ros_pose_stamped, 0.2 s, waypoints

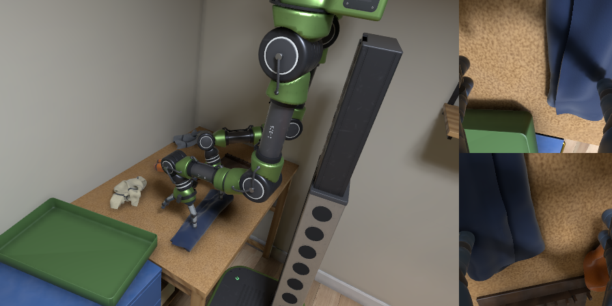R 356 -46 80, 17 -2 -99, 98 -14 17, 126, tips 0 -74 145, 12 74 146, -12 74 146. L 379 159 80, 17 -3 -99, -98 14 -17, 126, tips 0 75 145, 12 -73 147, -12 -73 147. Base. Camera -36 956 939, 25 -81 -52, -92 -37 13
right_pose: {position: {x: 0.3557, y: -0.0460, z: 0.0803}, orientation: {x: 0.753, y: 0.653, z: 0.055, w: 0.064}}
right_gripper: {position: 0.1261}
right_thumb: {thumb_x: 0.0000, thumb_y: -0.0744, thumb_z: 0.1452}
right_index: {index_x: 0.0115, index_y: 0.0738, index_z: 0.1464}
right_middle: {middle_x: -0.0115, middle_y: 0.0738, middle_z: 0.1464}
left_pose: {position: {x: 0.3785, y: 0.1594, z: 0.0803}, orientation: {x: -0.653, y: 0.753, z: -0.067, w: 0.053}}
left_gripper: {position: 0.1261}
left_thumb: {thumb_x: 0.0000, thumb_y: 0.0749, thumb_z: 0.1451}
left_index: {index_x: 0.0115, index_y: -0.0734, index_z: 0.1466}
left_middle: {middle_x: -0.0115, middle_y: -0.0733, middle_z: 0.1466}
base: {forward: 0.0000, left: 0.0000, turn_left: 0.000}

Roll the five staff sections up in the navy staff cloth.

right_pose: {position: {x: 0.3450, y: -0.0443, z: 0.0798}, orientation: {x: 0.753, y: 0.653, z: 0.051, w: 0.056}}
right_thumb: {thumb_x: 0.0000, thumb_y: -0.0745, thumb_z: 0.1452}
right_index: {index_x: 0.0115, index_y: 0.0736, index_z: 0.1462}
right_middle: {middle_x: -0.0115, middle_y: 0.0736, middle_z: 0.1462}
left_pose: {position: {x: 0.3647, y: 0.1613, z: 0.0798}, orientation: {x: -0.653, y: 0.753, z: -0.059, w: 0.048}}
left_thumb: {thumb_x: 0.0000, thumb_y: 0.0748, thumb_z: 0.1452}
left_index: {index_x: 0.0115, index_y: -0.0733, index_z: 0.1471}
left_middle: {middle_x: -0.0115, middle_y: -0.0731, middle_z: 0.1471}
base: {forward: -0.0002, left: 0.0001, turn_left: 0.000}
